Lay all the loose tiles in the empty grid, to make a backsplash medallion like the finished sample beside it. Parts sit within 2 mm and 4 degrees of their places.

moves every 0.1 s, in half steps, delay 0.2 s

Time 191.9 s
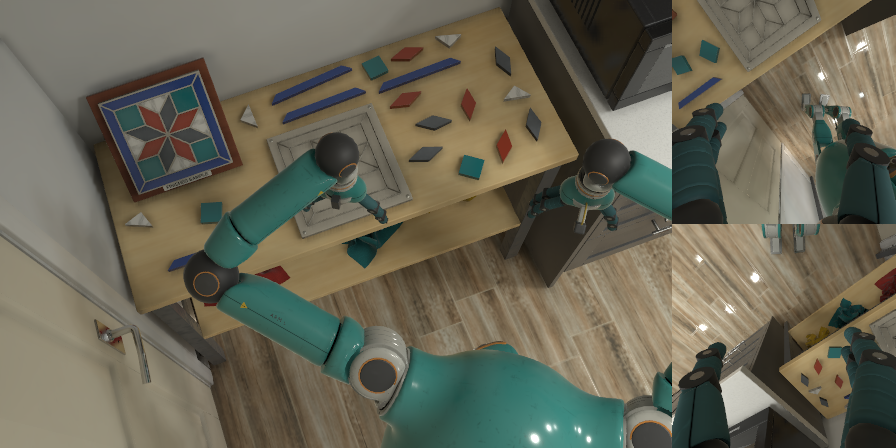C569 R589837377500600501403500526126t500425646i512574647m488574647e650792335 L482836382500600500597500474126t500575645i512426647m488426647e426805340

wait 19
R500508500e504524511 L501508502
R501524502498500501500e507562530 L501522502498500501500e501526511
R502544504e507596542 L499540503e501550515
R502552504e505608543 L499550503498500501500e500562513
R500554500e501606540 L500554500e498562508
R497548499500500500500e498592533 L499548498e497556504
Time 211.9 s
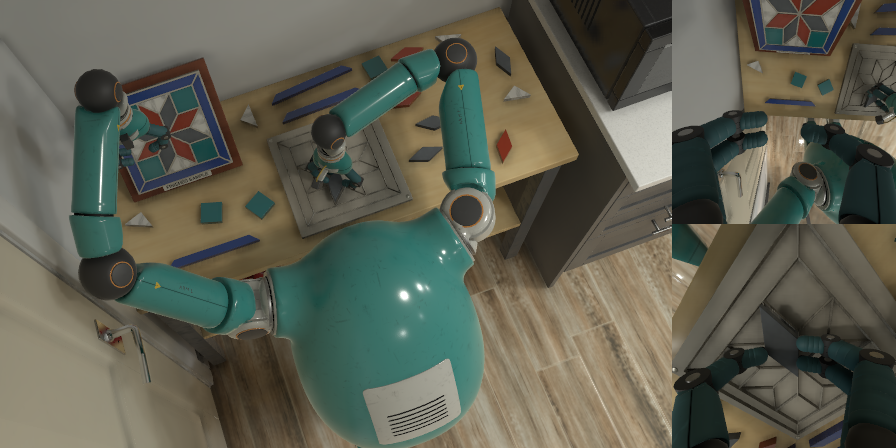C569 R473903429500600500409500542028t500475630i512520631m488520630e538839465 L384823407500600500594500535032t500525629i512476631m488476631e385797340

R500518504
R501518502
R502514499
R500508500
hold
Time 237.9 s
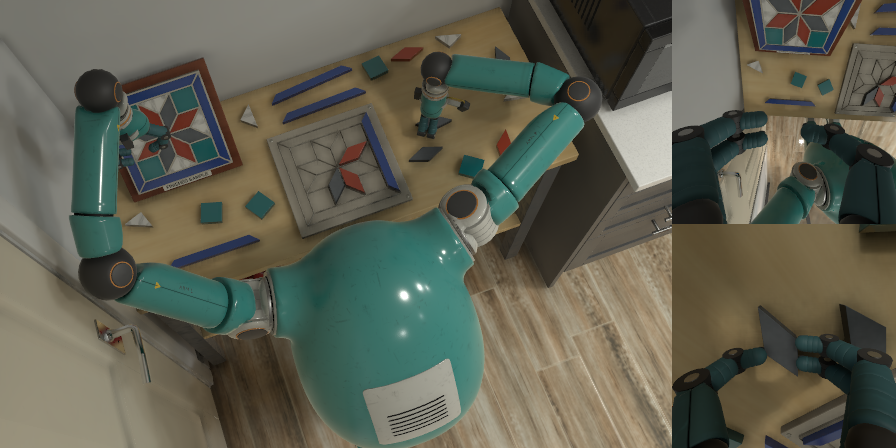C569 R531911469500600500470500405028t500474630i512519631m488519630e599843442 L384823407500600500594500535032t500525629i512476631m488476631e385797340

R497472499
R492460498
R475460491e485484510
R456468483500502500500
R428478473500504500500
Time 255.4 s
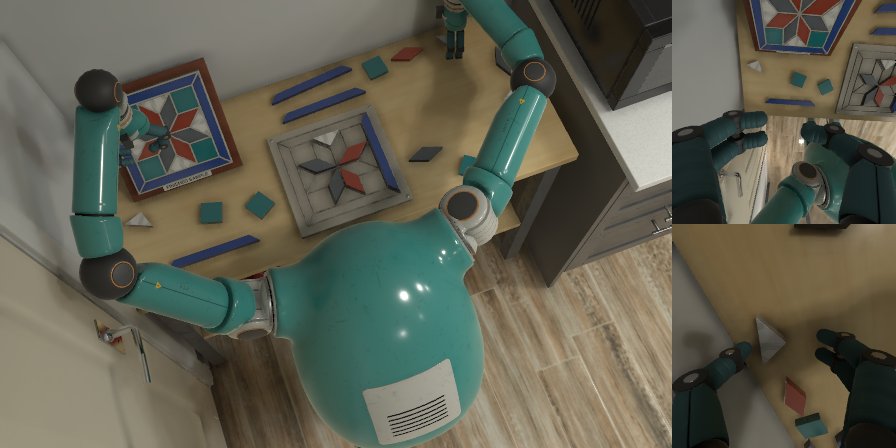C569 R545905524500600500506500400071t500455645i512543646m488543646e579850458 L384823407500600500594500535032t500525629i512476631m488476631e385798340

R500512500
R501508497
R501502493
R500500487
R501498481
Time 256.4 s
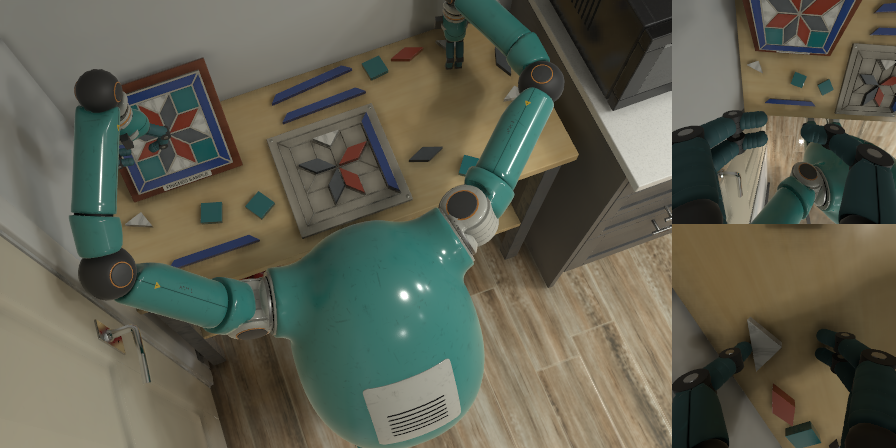C569 R545908518501600500506500400071t500455645i512543646m488543646e584849455 L384823407500600500594500535032t500525629i512476631m488476631e384797340

R499502507
R497502515
R498500513
hold
hold
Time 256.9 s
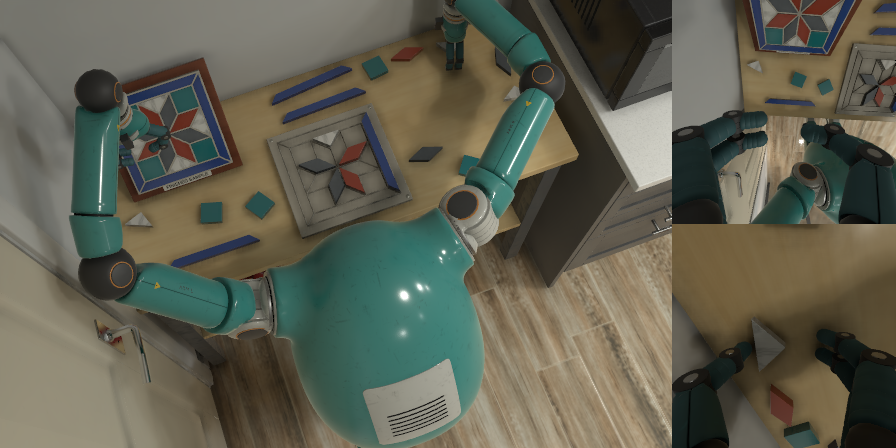C569 R545908519500600500506500400071t500455645i512543646m488543646e583849456 L384823407500600500594500535032t500525629i512476631m488476631e384797340

hold
R501500502t500506494i500492489m500492489
R500500504t500511489i500488485m500488485
R499500507t500512486i500489487m500489487
R500500509t500509490i500490493m500490493
R501500511t500506494i500497498m500497498
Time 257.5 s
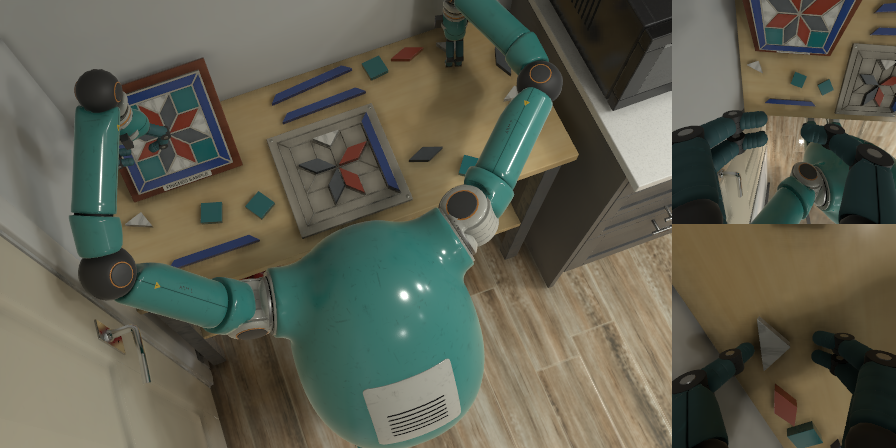C569 R545908520500600500506500400053t500463638i512533635m488533635e582849456 L384823407500600500594500535032t500525629i512476631m488476631e385797340

R500502513t500503498i500496499m500496499
R501502511t500502499
R499502507t500495504m500498499
R500502504t500502500i500498500
Ri500499500m500499500
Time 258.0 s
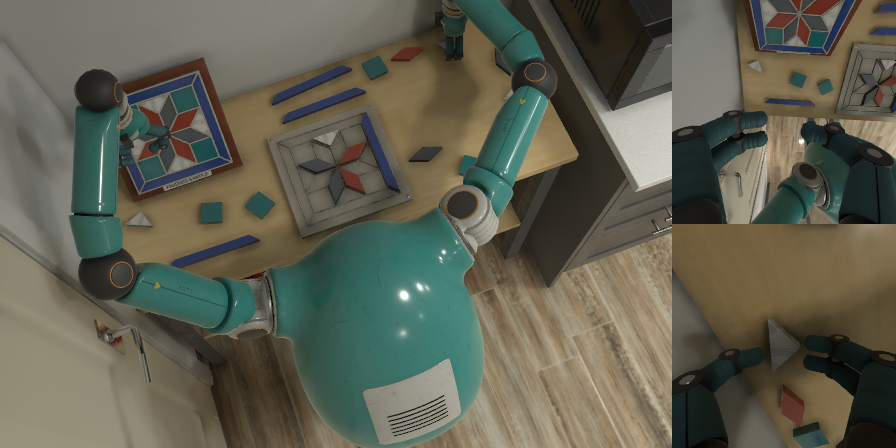C569 R545909523500600500506500400038t500471629i512527631m488526631e580850458 L384823407500600500594500535032t500525629i512476631m488476631e385797340

hold
Rt500502499
hold
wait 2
R500506500501502502500t500504500i500495500m500495500
R498512501501504502500
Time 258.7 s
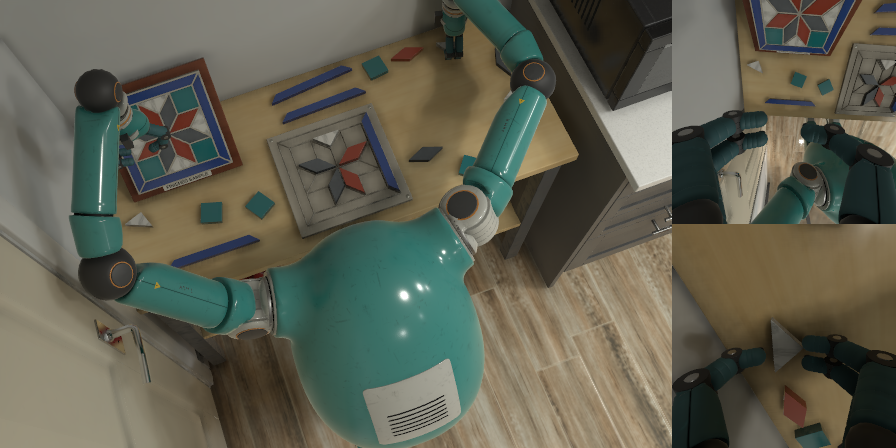C569 R545909523500600500506500400035t500473629i512525630m488525631e580850458 L384823407500600500594500535032t500525629i512476631m488476631e384797340

R500510500t500504500i500495500m500495500
R499506498t500503500i500495500m500495500
Rt500503500i500495500m500495500
R501500497t500503500i500495500m500495500
Rt500503500i500495500m500495500
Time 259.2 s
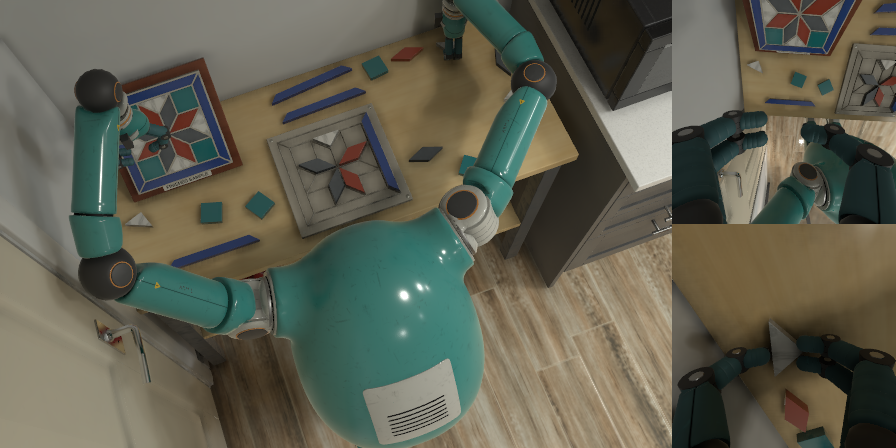C569 R545911523500600500504500400023t500478629i512518631m488518631e580851457 L384823407500600500594500535032t500525629i512476631m488476631e384797340

Rt500499500i500499500m500499500
Rt500501499i500499499m500498499
Rt500503498i500498498m500498498
hold
Rt500505498i500497499m500497499
hold
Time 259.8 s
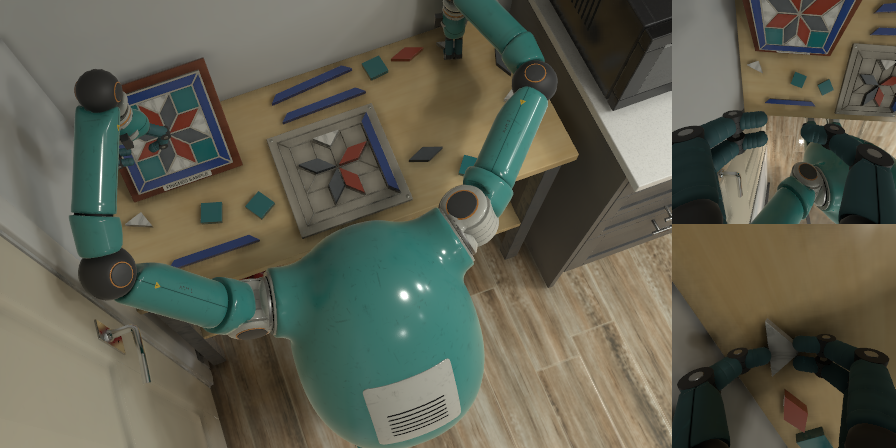C569 R545911523500600500504500400021t500479630i512517630m488516631e581851457 L384823407500600500594500535032t500525629i512476631m488476631e384797340

R500494500
R497486499t500504498m500496498
R496472497500502500500
R494462494500504500500
R486460478500512500500
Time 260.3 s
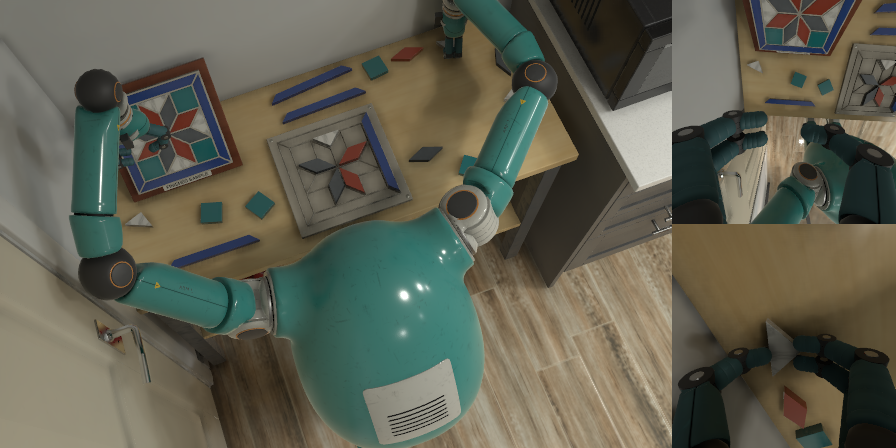C569 R544908523500600500504500400021t500479630i512517631m488517631e580850457 L384823407500600500594500535032t500525629i512476631m488476631e384797340

R472466461500520500500
R456478435499530498500e519476485
R441488416497538499500
R430494401498546501500
R426498397498550501500
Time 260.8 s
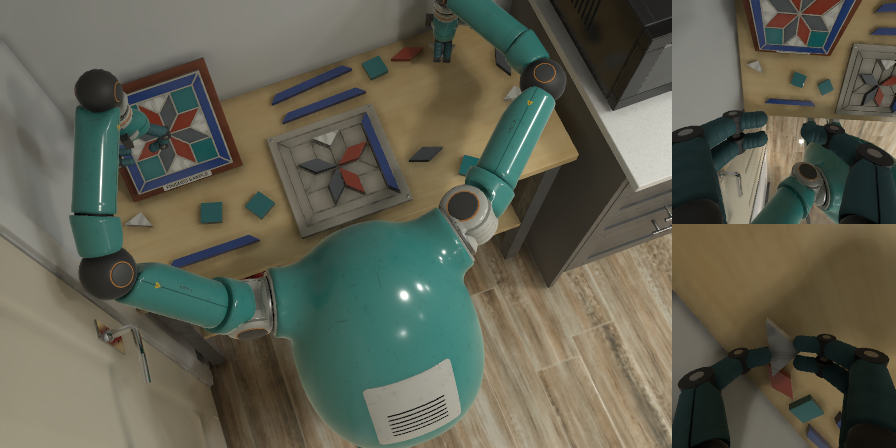C569 R535901510500600500482500402021t500479630i512517631m488517631e585845454 L384823407500600500594500535032t500525629i512476631m488476631e385797340

R424500394498552501500
R424500394498552501500
R425500393498552501500e481486508
R425500393497550499500e472488515
R425498395497550499500e458492523
